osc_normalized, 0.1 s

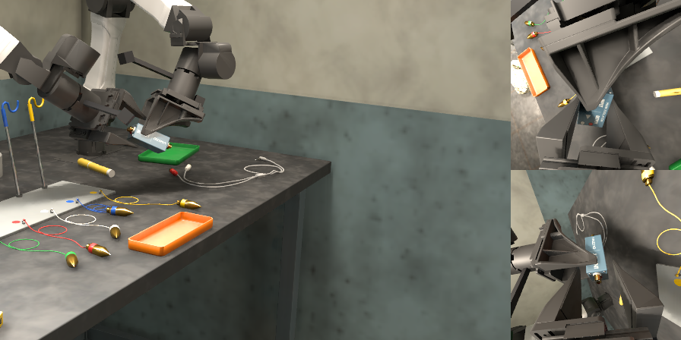R 334 80 127, 23 82 -53, -5 -53 -84, 56. L 333 97 124, -6 -53 -84, -73 60 -33, 45. Camera 1088 -1066 413, -39 89 -25, 91 41 6

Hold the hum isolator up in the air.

[-0.002, -0.002, -0.003, 0.000, 0.000, 0.000, 0.14, 0.000, 0.000, 0.000, 0.000, 0.000, 0.000, 0.08]
